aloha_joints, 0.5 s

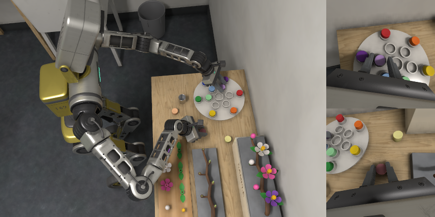R joints 54 58 -75 116 -148 60 61, 503 -218 829, 65 8 -76, 12 -99 0, 29. L joints 60 6 -56 57 -137 57 9, 654 -7 835, 53 -34 -78, -54 -84 0, 39. Torso joints 367. Base. Camera 327 -695 2066, 1 46 -89, 98 -18 -8
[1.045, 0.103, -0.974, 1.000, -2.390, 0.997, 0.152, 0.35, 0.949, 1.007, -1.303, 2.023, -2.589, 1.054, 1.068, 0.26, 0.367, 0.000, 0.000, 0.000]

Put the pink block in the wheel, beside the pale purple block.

[1.014, 0.199, -0.987, 1.330, -2.401, 1.152, 0.260, 0.47, 1.083, 0.850, -1.273, 1.893, -2.446, 1.120, 0.931, 0.21, 0.368, 0.000, 0.000, 0.000]
